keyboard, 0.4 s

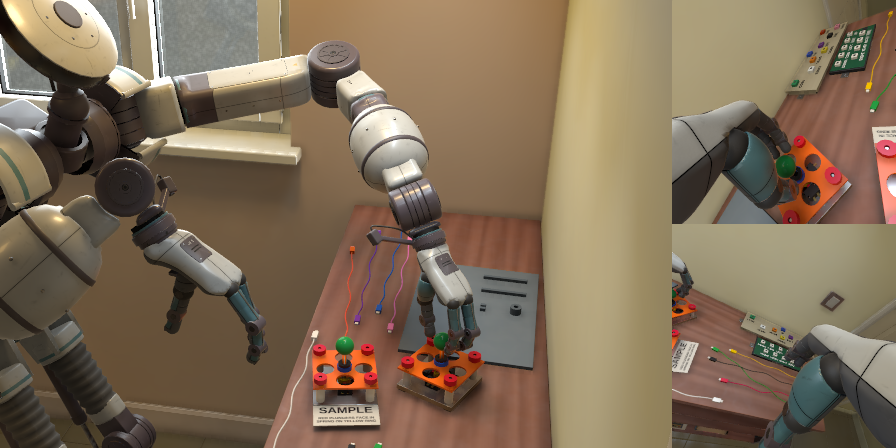R -171 740 1108, 0 100 0, 92 0 -40, 119, tips 21 -14 152, 30 130 154, 6 130 155. L 208 946 1417, 0 100 -1, -61 1 80, 44, tips 22 -26 153, 33 -90 154, 9 -90 154. Base. Camera 1059, 0 45 89, 100 -1 0

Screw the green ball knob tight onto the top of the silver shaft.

L> a1 s1 q29
